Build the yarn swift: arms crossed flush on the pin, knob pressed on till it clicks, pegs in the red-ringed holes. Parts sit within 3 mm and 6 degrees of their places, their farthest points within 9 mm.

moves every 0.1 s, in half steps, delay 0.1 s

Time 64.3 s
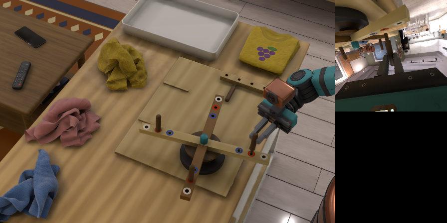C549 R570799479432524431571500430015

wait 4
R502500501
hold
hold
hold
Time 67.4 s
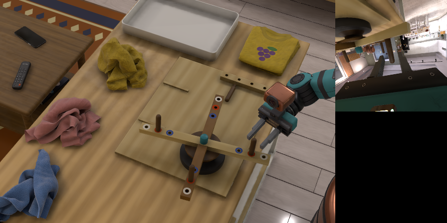C549 R572804481432524431571501430038

R517486591525492477500
R501506593531490471500
R490522590537488467500
R483530588540488466500
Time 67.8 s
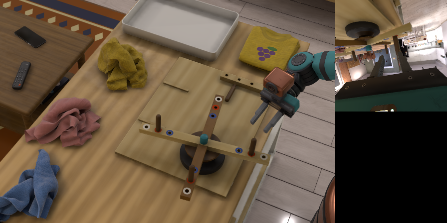C549 R575802494438540432574500433038

R481534588540488466500
R481534588541488468500
R479534589541488468500
R479532589543488469500
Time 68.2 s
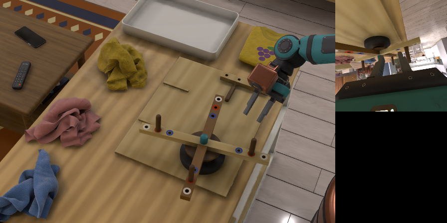C549 R572807508452563439579500438038

R479530589543488469500
R479530589544486471500
R479530591544486471500
R479530591544486471500
